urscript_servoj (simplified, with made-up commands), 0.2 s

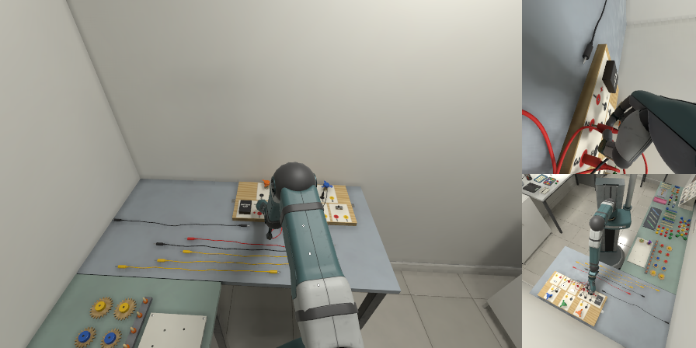R joints 14 63 95 -37 -58, 706 -181 47, 38 -62 -69, 88 48 5, 0, tips 16 35 106, 18 56 109, 7 45 62. Torso joints 710. Base. Camera 19 141 873, 72 -29 -63, -37 -93 0
servoj([0.2426, 1.1076, 1.6518, -0.6400, -1.0042])
rq_move(254)
set_thumb([0.016, 0.035, 0.106])
set_index([0.018, 0.056, 0.109])
set_middle([0.007, 0.045, 0.062])
set_torso([0.710])
set_base([0.000, 0.000, 0.0000])

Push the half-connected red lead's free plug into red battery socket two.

servoj([0.2400, 1.1102, 1.6550, -0.6394, -0.9824])
rq_move(255)
set_thumb([0.018, 0.046, 0.100])
set_index([0.020, 0.045, 0.102])
set_middle([0.007, 0.045, 0.063])
set_base([0.000, 0.000, -0.0001])
